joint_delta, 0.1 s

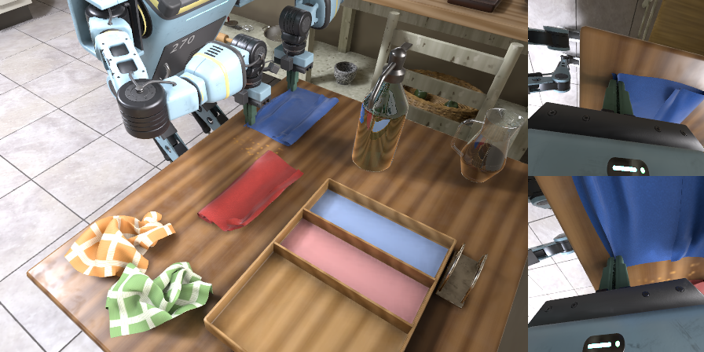R joints 116 32 -87 122 83 -93 0, 407 -96 773, 0 -1 -100, 100 0 0, 2. L joints 125 36 -97 125 -94 85 0, 403 118 773, 0 1 -100, 100 0 0, 2. Torso joints 280. Base. Camera 990 -780 1446, -43 56 -71, 79 61 0

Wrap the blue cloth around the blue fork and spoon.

R498500498498498501499503 L497499498498497499499502
